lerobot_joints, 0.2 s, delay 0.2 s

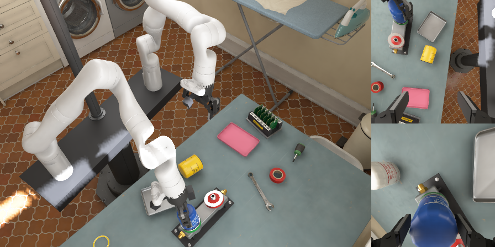R joints 45 49 63 80 -48 57 -112, 686 -221 927, 34 -6 -94, -69 67 -29, 79. L joints 25 29 3 60 -10 87 70, 540 77 1094, 1 -16 -99, -100 3 -1, 85. Camera 943 -514 1960, -38 47 -80, 81 58 -4
{"right_j1.pos": 45.2, "right_j2.pos": 49.3, "right_j3.pos": 62.8, "right_j4.pos": 80.5, "right_j5.pos": -47.9, "right_j6.pos": 56.9, "right_j7.pos": -111.6, "right_grip.pos": 92, "left_j1.pos": 24.7, "left_j2.pos": 29.2, "left_j3.pos": 3.4, "left_j4.pos": 59.7, "left_j5.pos": -10.0, "left_j6.pos": 87.4, "left_j7.pos": 69.9, "left_grip.pos": 100}

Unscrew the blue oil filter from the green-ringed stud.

{"right_j1.pos": 49.7, "right_j2.pos": 59.3, "right_j3.pos": 81.8, "right_j4.pos": 80.7, "right_j5.pos": -65.2, "right_j6.pos": 69.0, "right_j7.pos": -133.4, "right_grip.pos": 92, "left_j1.pos": 24.7, "left_j2.pos": 29.1, "left_j3.pos": 3.4, "left_j4.pos": 59.8, "left_j5.pos": -10.0, "left_j6.pos": 87.4, "left_j7.pos": 69.9, "left_grip.pos": 100}
